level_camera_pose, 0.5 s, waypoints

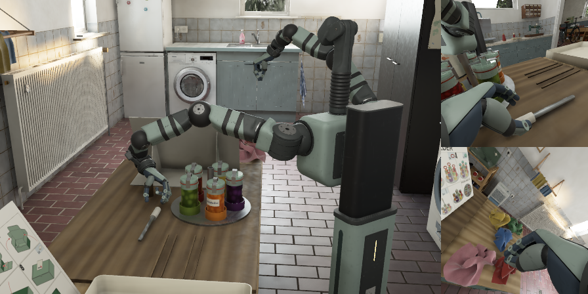R 174 345 2016, 0 100 0, -89 0 45, 0, tips 13 35 104, 20 42 105, 5 42 106, -8 35 51. L -218 648 1407, -11 75 -66, -99 0 17, 40, tips 12 -13 105, 20 -67 106, 5 -65 105, -8 -34 55. Base. Camera 720, 0 31 95, 100 0 0
R544586754500600500411500545000t500500500i500500500m500500500r500500500 L445662602489575434401500517040t500500500i500500500m500500500r500500500 B500500500

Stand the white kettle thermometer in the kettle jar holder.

R543586754t501504498i499498500m500498499 L446663603489573433401500517040t500500499i500501500r500500499 B500500499
